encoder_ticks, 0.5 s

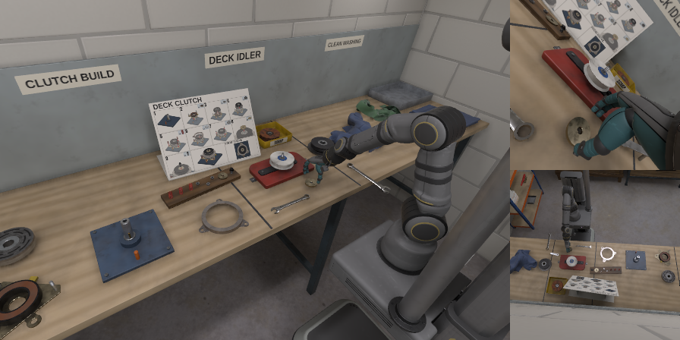R joints -36 8 -39 130 42 8 -41, 468 4 45, 0 0 -100, 100 0 0, 58, tips 13 4 105, 20 75 105, 5 75 105. Torso joints 518. Base. Camera -122 710 735, 65 -46 -61, -55 -83 5
1633,2143,1601,3528,2532,2144,1583,58,13,4,105,20,75,105,5,75,105,518,0,0,2048

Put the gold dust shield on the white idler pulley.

1934,2178,1910,3534,2832,2085,1265,59,13,3,105,20,75,105,5,76,105,518,0,0,2048
